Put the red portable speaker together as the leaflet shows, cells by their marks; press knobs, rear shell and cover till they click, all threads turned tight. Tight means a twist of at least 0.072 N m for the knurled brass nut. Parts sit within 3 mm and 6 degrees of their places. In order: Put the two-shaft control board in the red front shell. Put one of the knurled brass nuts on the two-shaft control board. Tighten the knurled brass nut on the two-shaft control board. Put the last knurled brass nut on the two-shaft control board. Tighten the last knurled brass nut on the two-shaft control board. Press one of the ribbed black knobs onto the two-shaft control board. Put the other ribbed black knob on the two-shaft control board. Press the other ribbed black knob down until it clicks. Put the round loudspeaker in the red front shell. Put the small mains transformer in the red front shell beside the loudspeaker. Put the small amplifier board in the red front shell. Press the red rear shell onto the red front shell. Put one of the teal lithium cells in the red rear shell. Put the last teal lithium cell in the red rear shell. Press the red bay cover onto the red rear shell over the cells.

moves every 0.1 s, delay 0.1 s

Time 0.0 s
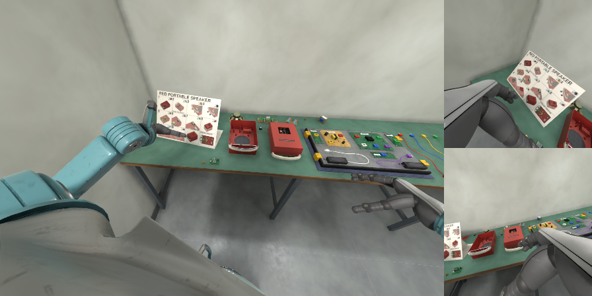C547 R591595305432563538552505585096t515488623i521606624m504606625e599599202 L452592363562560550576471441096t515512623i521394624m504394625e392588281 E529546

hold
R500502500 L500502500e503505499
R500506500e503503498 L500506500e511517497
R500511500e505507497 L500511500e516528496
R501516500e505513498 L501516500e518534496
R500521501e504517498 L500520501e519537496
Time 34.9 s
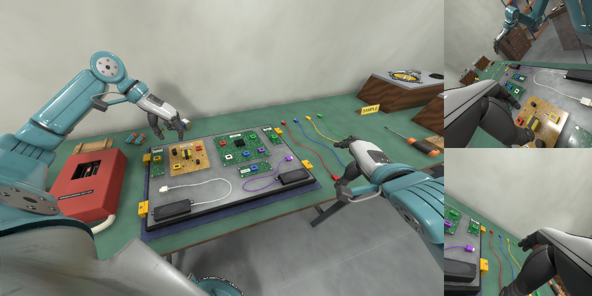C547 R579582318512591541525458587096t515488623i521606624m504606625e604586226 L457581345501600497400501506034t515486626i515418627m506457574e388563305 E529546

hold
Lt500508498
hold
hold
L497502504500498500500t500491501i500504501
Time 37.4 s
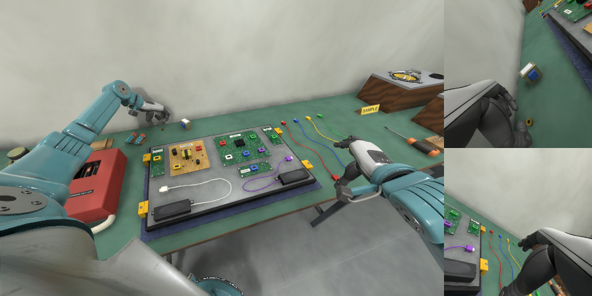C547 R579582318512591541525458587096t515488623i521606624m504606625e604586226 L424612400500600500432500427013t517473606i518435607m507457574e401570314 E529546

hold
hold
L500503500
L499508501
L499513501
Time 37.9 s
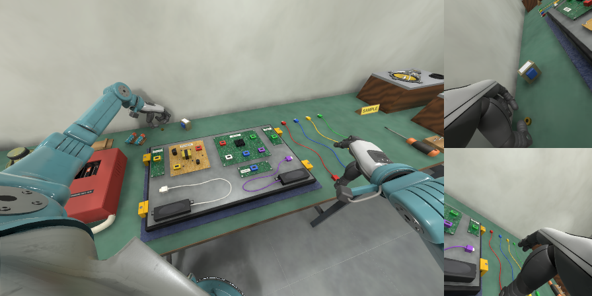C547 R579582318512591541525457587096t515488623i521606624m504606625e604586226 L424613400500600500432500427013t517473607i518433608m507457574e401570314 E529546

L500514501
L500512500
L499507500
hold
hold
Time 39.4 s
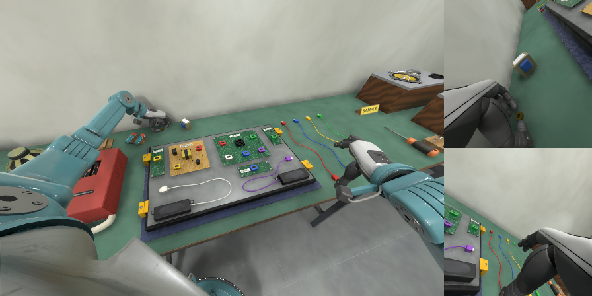C547 R579582318512590541525457587096t515488623i521606624m504606625e604586226 L424620401500600501432501427013t517473606i518434607m507457574e403572314 E529546

Li499499501
L499507499
hold
Lt501498500i500502501
Lt500495500i500504501
L500506500
Lt500496501i500504501
Li500504501
L499506498i500504501
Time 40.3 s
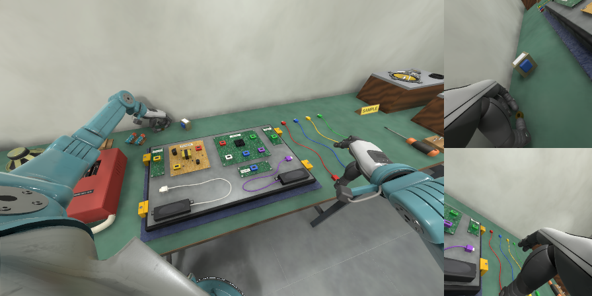C547 R579582318512591541525457587096t515488623i521606624m504606625e604586226 L424620401500600501432501427007t517469606i518437607m507457574e404572314 E529546

Lt500498500i500504501
Lt501497500i501504501
Li501504500
Lt501501500i500500501
Lt500499499i500501499m499500499
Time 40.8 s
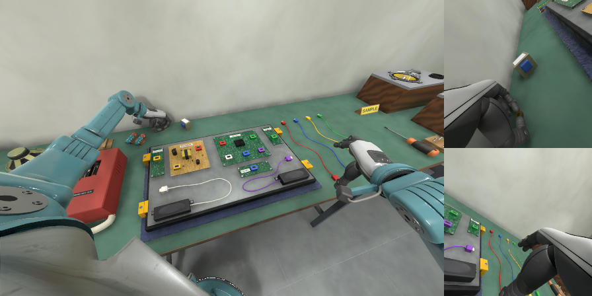C547 R579582318512590541525457587096t515488623i521606624m504606625e604586226 L424620401500600501432501427003t517467606i519441607m507457574e403572314 E529546

Li500502499m500500497
Lt500498499
Lm500500497
Lm500500497
hold
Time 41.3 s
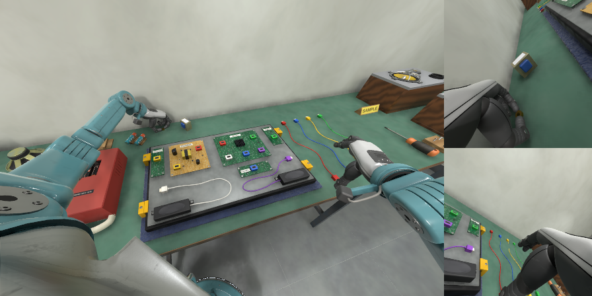C547 R579582318512590541525457587096t515488623i521606624m504606625e604586226 L424621401500600501432501427003t518466605i518441606m507457571e403572314 E529546

Lt500499500m500500497
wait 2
L499502500
L499503499
L498500499
L498496498
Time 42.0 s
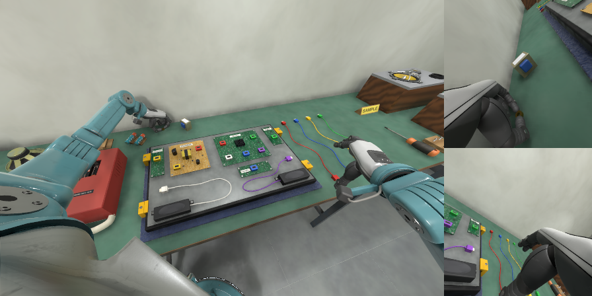C547 R579582318512591541525458587096t515488623i521606624m504606625e604586226 L424620401500600500432500427003t518466606i518441607m506457567e403572314 E529546

L499490499
L501482500
L500472501
L500464501
L500457500
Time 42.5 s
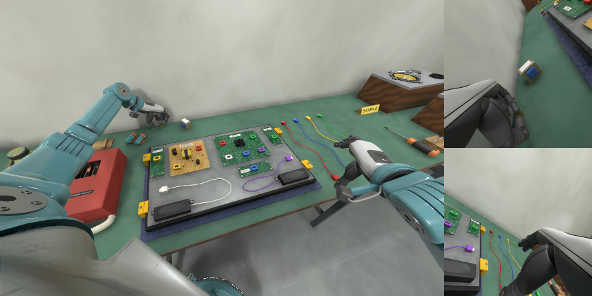C547 R579582318512591541525457587096t515488623i521606624m504606625e604586226 L423611400500600500432500427003t518466606i518441607m506457567e402570314 E529546

L500452500
L500452500
L500457501
L501469501
L500480500
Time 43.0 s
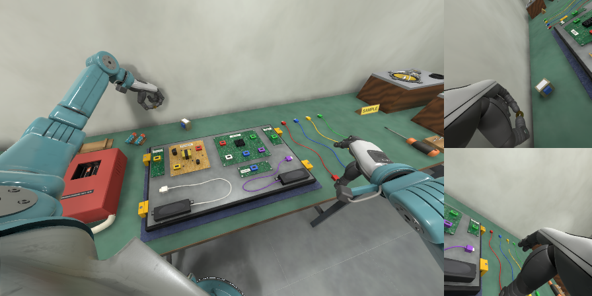C547 R579582318512591541525457587096t515488623i521606624m504606625e604586226 L424587401500600500432500427003t518466606i518441607m506457567e400561317 E529546

L500491500
hold
hold
hold
hold
L507499503502501498500
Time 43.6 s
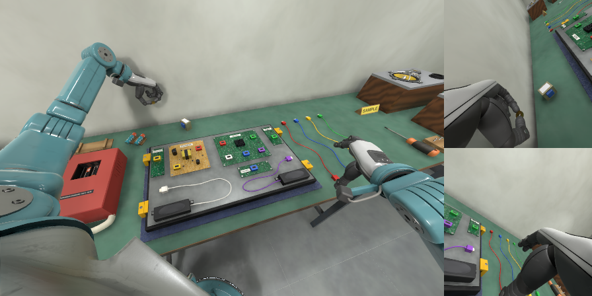C547 R579582318512591541525458587096t515488623i521606624m504606625e604586226 L424584401500600500432500427003t518466606i518441607m506457567e401559318 E529546

L523495510505502495500e504499503
L544489516510503490500e507500505
L562483517514505486500e508504504
L574480513516506483500e508507503
L578478506517506481500e506507502
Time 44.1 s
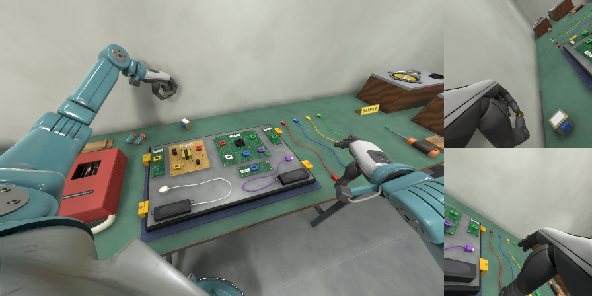C547 R579582318512591541525458587096t515488623i521606624m504606625e604586226 L449577408519596518429526434003t518466606i518441607m506457567e404560320 E529546

L575477498516506481500e505506501
L567478492514506482500e504506500
L555481489511505485500e504505501
L538487490508504489500e502503500
L520493494504503494500
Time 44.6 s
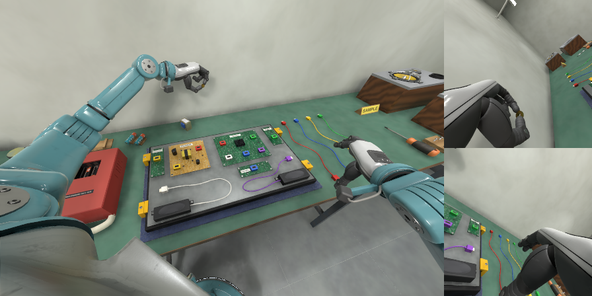C547 R579582318512591541525458587096t515488623i521606624m504606625e604586226 L481567406545582535435557449003t518466606i518441607m506457567e406562321 E529546

L507497498
hold
hold
hold
L501500499500500499500
L509497496500501496500
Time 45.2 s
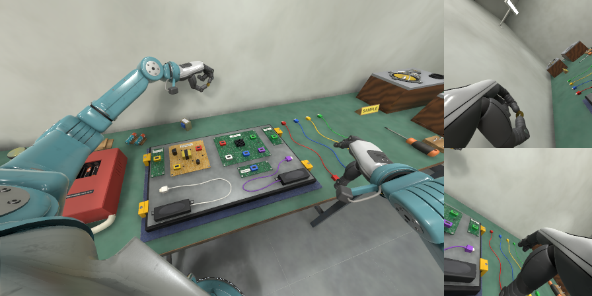C547 R579582318512591541525458587096t515488623i521606624m504606625e604586226 L484566405549580536437560452003t518466606i518441607m506457567e407563321 E529546

L525490490500503491500e503499502
L541484482500504485500e504498503
L549480475499505480500e504499503
L550480469498505477500e504500503
L544480467498505477500e503497503
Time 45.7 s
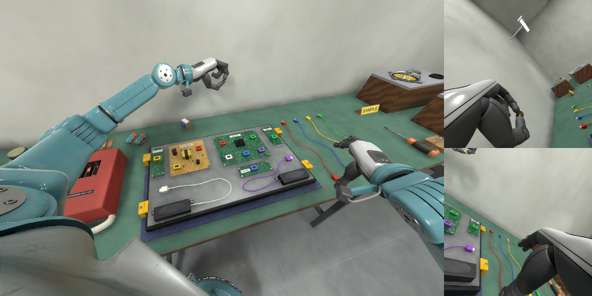C547 R579582318512591541525458587096t515488623i521606624m504606625e604586226 L503558397569565531450574455003t518466606i518441607m506457567e409562322 E529546

L537482468498504479500e502495503
L530484470498503481500e503497503
L526486470498504482500e507507501
L520489474498503484500e508515499
L512494484498502490500i501503499m500499499e506513499
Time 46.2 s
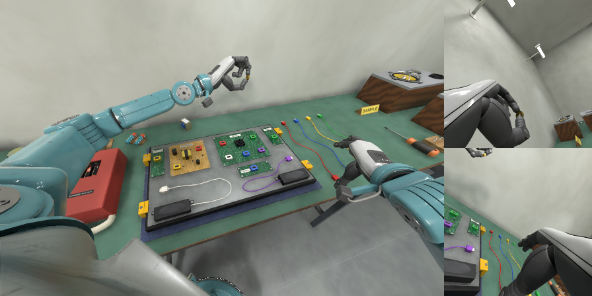C547 R579582318512591541525457587096t515488623i521606624m504606625e604586226 L521549380590537524476586454003t518466606i518441607m506457567e410562324 E529546

L504497494e503506499
L501499498500500499500
hold
hold
hold
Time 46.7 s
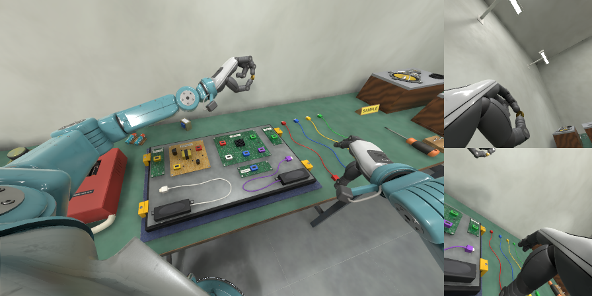C547 R579582318512591541525457587096t515488623i521606624m504606625e604586226 L523547377592532523482587453003t518466606i519441607m506456566e412565323 E529546

L500499499
L502498497499501499500
L503497495498501499500
L505498493497501499500
L505496492496500499500
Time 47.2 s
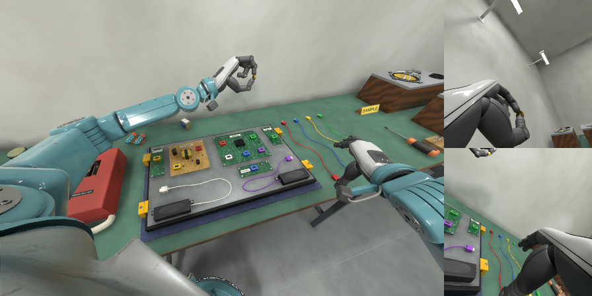C547 R579582318512591541525458587096t515488623i521606624m504606625e604586226 L525546375593531521482586451003t518466606i519441607m506456566e412562324 E529546

L507496488495501498500
L508495485493501497500e500489503
L509495480490500496500e501490503
L510494476486499495500e501489504
L509497471481497493500e503491504
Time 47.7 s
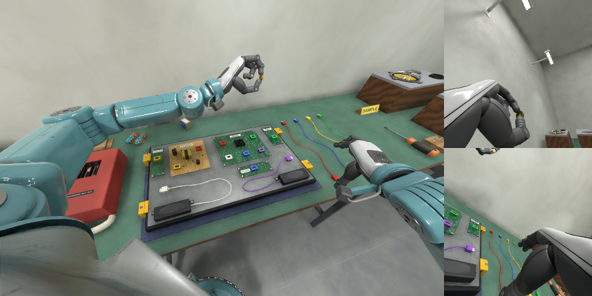C547 R579582318512591541525458587096t515488623i521606624m504606625e604586226 L529543366595528516488577438003t518466606i519441607m506456566e412556326 E529546

L507502470477495491500e504495503
L502508472476492490500e507500503
L498514476476490489500e509504503
L494519480478488488500e511507503
L491521482480488488500e513511502
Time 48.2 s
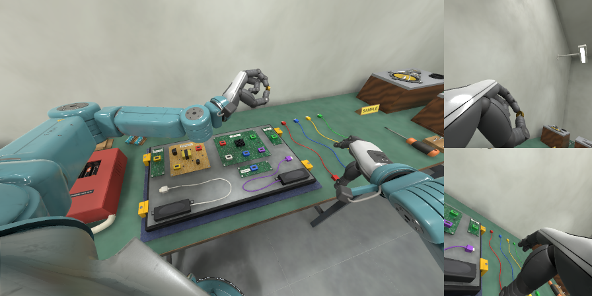C547 R579582318512591541525458587096t515488623i521606624m504606625e604586226 L530547353596518520509549413003t518466606i519441607m506456566e414556327 E529546

L489524483482488488500e514512502
L487527484483488488500e515512502
L485527485485488489500e514512501
L484527486488489490500e512512500
L483525487490490491500e510511499
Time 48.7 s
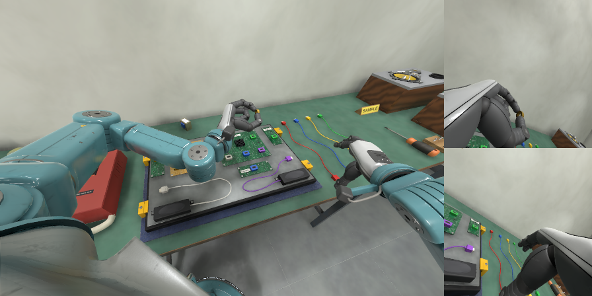C547 R579582318512591541525458587096t515488623i521606624m504606625e604586226 L523560345593506537535515408003t518466606i519441607m506456566e421561328 E529546

L484521489492492492500e508509499
L487517491494494494500e506507499
L490512493496495496500e504505499
L495506496498497497500e502503500
L499502499
